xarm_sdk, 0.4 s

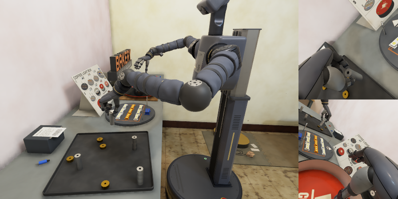R 450 -420 209, 25 36 -90, 52 73 44, 96, tips 15 -12 123, 21 106 124, 4 106 125, -13 107 122, -28 104 102. L 582 216 131, 2 -1 -100, -94 34 -2, 6, tips 15 -33 124, 15 -63 125, 7 -44 69, -10 -40 61, -21 -39 55. Base. Camera 404 964 504, -1 -93 -37, -100 1 0
right.set_servo_cartesian([450.3, -420.3, 208.9, 153.8, 0.0, 144.8])
right.set_gripper_position(850)
right.move_thumb(15.0, -12.1, 123.1)
right.move_index(21.1, 105.7, 124.2)
right.move_middle(4.0, 106.4, 125.3)
right.move_ring(-12.5, 106.7, 121.6)
right.move_little(-28.2, 104.4, 102.2)
left.set_servo_cartesian([581.6, 215.6, 130.8, -178.8, 0.0, -110.0])
left.set_gripper_position(51)
left.move_thumb(15.2, -32.6, 124.0)
left.move_index(15.3, -63.0, 125.3)
left.move_middle(6.6, -43.7, 69.4)
left.move_ring(-9.8, -40.4, 61.0)
left.move_little(-20.8, -39.5, 55.1)
base.move(0.0, 0.0, 0.0)

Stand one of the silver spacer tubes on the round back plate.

right.set_servo_cartesian([450.4, -420.5, 208.7, 153.8, 0.0, 144.8])
right.move_thumb(14.9, -12.0, 123.1)
right.move_index(21.1, 105.6, 124.3)
right.move_middle(3.9, 106.3, 125.3)
right.move_ring(-12.6, 106.7, 121.6)
right.move_little(-28.2, 104.3, 102.2)
left.set_servo_cartesian([590.5, 135.8, 169.7, -178.9, -0.3, -113.6])
left.set_gripper_position(0)
left.move_thumb(16.0, -43.3, 120.7)
left.move_index(17.2, -52.4, 122.2)
left.move_middle(6.7, -43.7, 65.6)
left.move_ring(-9.8, -41.4, 57.3)
left.move_little(-21.1, -40.5, 52.5)
base.move(0.1, 0.0, 0.0)
